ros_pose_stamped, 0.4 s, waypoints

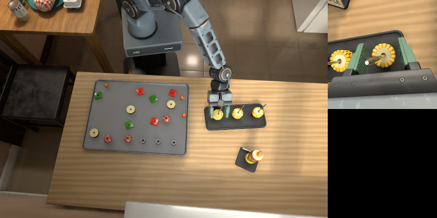R 579 296 916, 71 -5 -70, -7 -100 0, 55. Camera 882 50 1865, -35 1 -94, 12 99 -4
pose: {position: {x: 0.5794, y: 0.2956, z: 0.9158}, orientation: {x: 0.922, y: -0.035, z: 0.384, w: 0.012}}
gripper: {position: 0.0549}

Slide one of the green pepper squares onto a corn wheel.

pose: {position: {x: 0.5742, y: 0.2862, z: 1.0285}, orientation: {x: 0.922, y: -0.047, z: 0.385, w: 0.017}}
